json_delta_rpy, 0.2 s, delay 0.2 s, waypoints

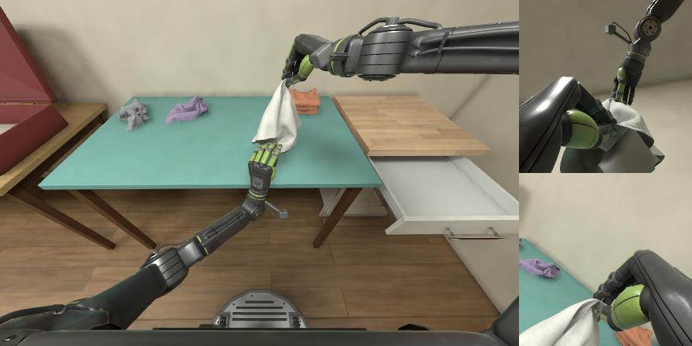R 589 -73 1146, 48 40 -78, 72 32 61, 0, tips 14 32 124, 22 47 124, 4 48 126, -13 47 122, -28 49 110. L 510 -55 970, 79 -43 44, 39 -20 -90, 0, tips 14 -39 125, 21 -49 125, 4 -50 127, -13 -47 122, -28 -49 109. Base. Head 0 48. Camera 101 -1 1312, 67 0 -74, 0 -100 0

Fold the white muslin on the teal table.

{"right": {"position": {"x": 5.9, "y": -9.7, "z": -8.2}, "rotation": {"roll": 0.3, "pitch": 0.0, "yaw": 0.3}, "thumb": {"thumb_x": 2.7, "thumb_y": 16.5, "thumb_z": -5.2}, "index": {"index_x": -1.9, "index_y": -8.4, "index_z": -3.7}, "middle": {"middle_x": 1.0, "middle_y": -5.7, "middle_z": -2.2}, "ring": {"ring_x": 0.0, "ring_y": 1.2, "ring_z": -0.1}, "little": {"little_x": 0.0, "little_y": 0.8, "little_z": 0.0}}, "left": {"position": {"x": -6.3, "y": 25.3, "z": 30.3}, "rotation": {"roll": 5.7, "pitch": 11.1, "yaw": -0.7}, "thumb": {"thumb_x": 3.0, "thumb_y": -20.3, "thumb_z": -7.6}, "index": {"index_x": -1.0, "index_y": 10.0, "index_z": -4.0}, "middle": {"middle_x": 0.6, "middle_y": 7.8, "middle_z": -3.8}, "ring": {"ring_x": 0.0, "ring_y": -0.3, "ring_z": 0.0}, "little": {"little_x": 0.1, "little_y": -0.8, "little_z": 0.0}}, "base": {"forward": 0.0, "left": 0.1, "turn_left": 0.0}, "head": {"pan": 0.5, "tilt": 0.2}}
